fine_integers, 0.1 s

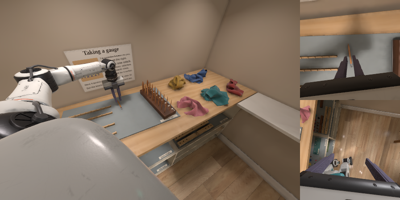R 274 -280 331, 15 3 -99, -29 -95 -8, 128. L 385 607 62, 0 0 -100, 96 -30 0, 21. Base. Head 42 41. Camera 132 57 545, 56 51 -66, 67 -74 0
27433,-27984,33085,-30420,4653,-2155,12800,38536,60665,6197,25281,18633,-34,2083,0,0,0,7397,7193

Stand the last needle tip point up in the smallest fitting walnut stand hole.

27457,-28008,33102,-30419,4653,-2155,12800,38499,60624,5602,25266,18642,-40,2083,-1,-3,-3,7377,7196
